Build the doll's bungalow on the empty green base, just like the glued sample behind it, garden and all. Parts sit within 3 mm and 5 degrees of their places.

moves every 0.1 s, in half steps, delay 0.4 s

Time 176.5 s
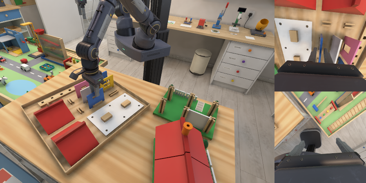C540 R401578553500600500451500587110e454488602 L452629391500600500426500568024e479517443

L502498501500498500476
hold
hold
hold
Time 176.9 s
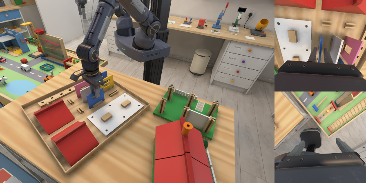C540 R401578553500600500451500587110e454489602 L452630391500600500426500568024e478518443

hold
hold
hold
hold
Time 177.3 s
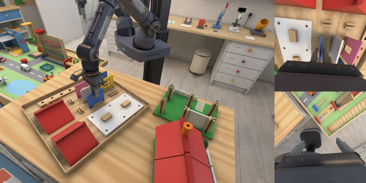C540 R401578553500600500451500587110e454489602 L452630391500600500426500567007e478518443

L502480501
L504460499
L522444497
L548440492
L574448484500498500500
L594460481500494500500
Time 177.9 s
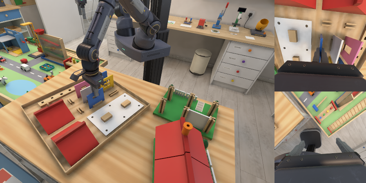C540 R401578553500600500451500587110e454489602 L452629391500600500426500567005e478518443

L604468478
L604470478498496499500
L604468478498496499500
L605468481500494500500
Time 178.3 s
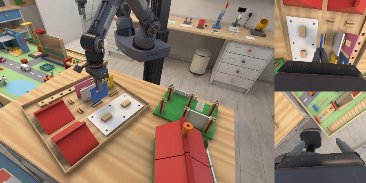C540 R401578553500600500451500587110e454489602 L461617389500600500425500567005e486510445

L603468480
L601470480500496500500
L604468478497494501500
L603468480
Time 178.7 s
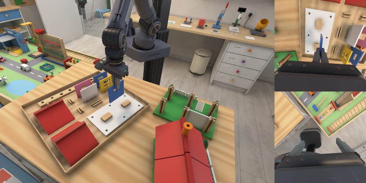C540 R401578553500600500451500587110e454489602 L483611384500600499423500564005e499504445

L601470480500496500500
L601470480500496500500
L603472480498496499500
L605474481497494501500
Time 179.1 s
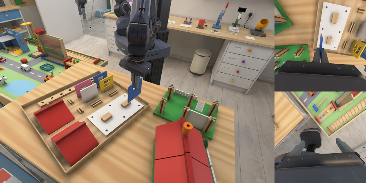C540 R401578553500600500451500587110e454489602 L505604380499600499421500561005e510501445

L606478479
L604482478500496500500
L606486479498494499500
L608486480
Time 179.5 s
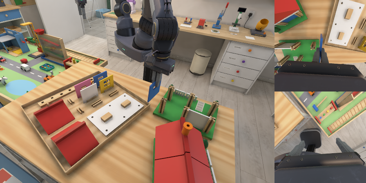C540 R401578553500600500451500587110e454489602 L527598375499600498419500559005e518501443

L606488479498496499500
L604488478498494499500
L605488481
L605488481499496502500
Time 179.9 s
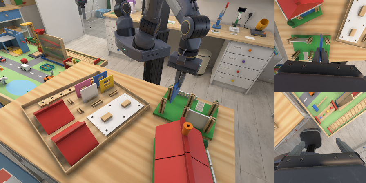C540 R401578553500600500451500587110e454489602 L549594370498600498417500556005e524504438

L598490483499496502500
L587496483498496499500
L564514489498496499500
L536534494
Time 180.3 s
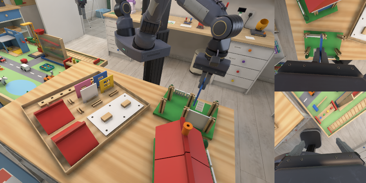C540 R401578553500600500451500587110e454489602 L572592365498600497415500553005e533513431

L515536499
L504526499
L499512502
hold
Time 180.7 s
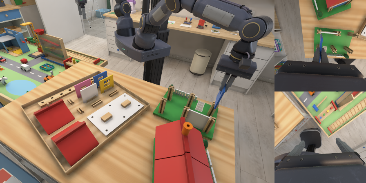C540 R401578553500600500451500587110e454489602 L590592362498600497414500550005e544524425

hold
hold
hold
hold
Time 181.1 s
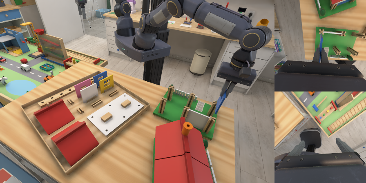C540 R401578553500600500451500587110e454489602 L592599361498600496413500550005e546527424

L501496504
hold
hold
hold
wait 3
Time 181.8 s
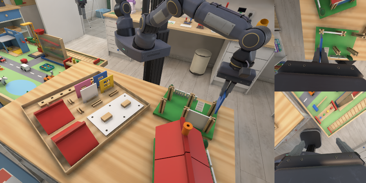C540 R401578553500600500451500587110e454489602 L592598361498600496413500550005e546526424

L499506504498500499500e491500495
L497514503
L497516503
L499514502
L499510502
L499506502
L501504503
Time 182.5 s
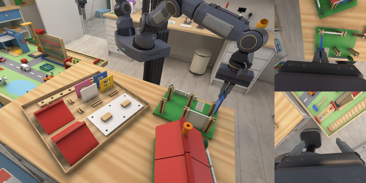C540 R401578553500600500451500587110e454488602 L592601361498600496413500550005e544526423

L502504505
L502502505
L501502503503500499500
L500504500505500498500
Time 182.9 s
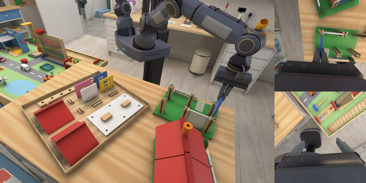C540 R401578553500600500451500587110e454488602 L591603361498600496413500550005e544527423

L498508499506500496500
L498504499
hold
hold
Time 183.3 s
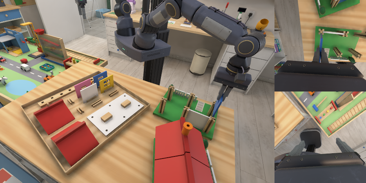C540 R401578553500600500451500587110e454488602 L592604362499600497413500550005e544528423

hold
L499516502
L499534502
L501556503
L501566503
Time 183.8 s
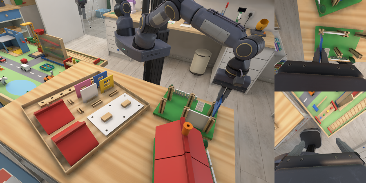C540 R401578553500600500451500587110e454488602 L591605361500600499414501550005e544530421

L501564503
L501554503
L499538502
L499524502
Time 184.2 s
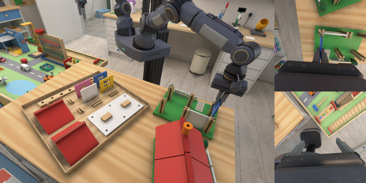C540 R401578553500600500451500587110e454488602 L591612361500600499413501550005e544532420

L501512503
hold
hold
hold
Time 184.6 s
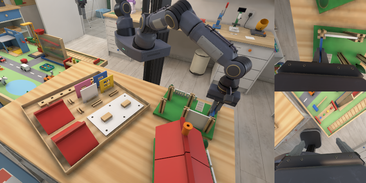C540 R401578553500600500451500587110e454488602 L591625361500600499414501550005e545538418

L501500503500500500519
hold
hold
hold
hold
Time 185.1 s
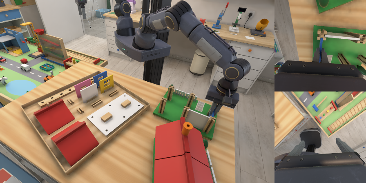C540 R401578553500600500451500587110e454488602 L591626361500600499413501550005e545539418

hold
hold
hold
hold
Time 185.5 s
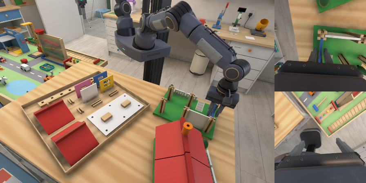C540 R401578553500600500451500587110e454489602 L592626361500600499413500550024e545539418

hold
L499478502
L497456503
L483438506500502500500
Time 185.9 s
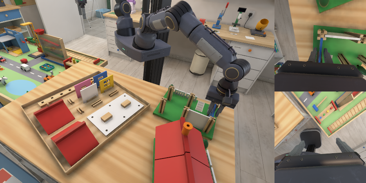C540 R401578553500600500451500587110e454488602 L591626361500600499413501550024e545539418

L464434512
L431452519500504500500
L407476528500504500500e433436525
L390488532500504500500
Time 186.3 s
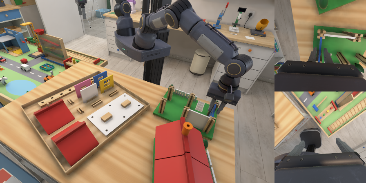C540 R401578553500600500451500587110e454488602 L591621361500600499414501550024e544536418

L390492532500504500500
L390494532502504501500
L390496532502504501500
L393496531500504500500
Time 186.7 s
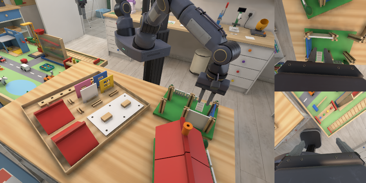C540 R401578553500600500451500587110e454488602 L575612365500600499415501553024e534523423

L390498532499506502500
L390498532
L393498531502504501500
L393500531502506501500
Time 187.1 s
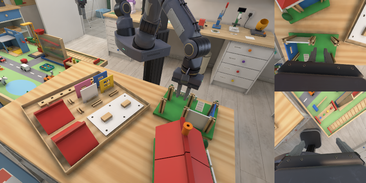C540 R401578553500600500451500587110e454488602 L551612371500600499417501555024e523512430

L393502531500506500500e456486527
L393502531500504500500
L390502532500504500500
L395502530500504500500
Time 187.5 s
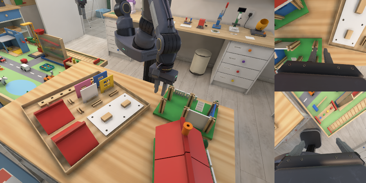C540 R401578553500600500451500587110e454488602 L527611378500600500419500558024e515505438

L391504530500504500500
L391504530500504500500
L393502531501504503500
L390502532501506503500
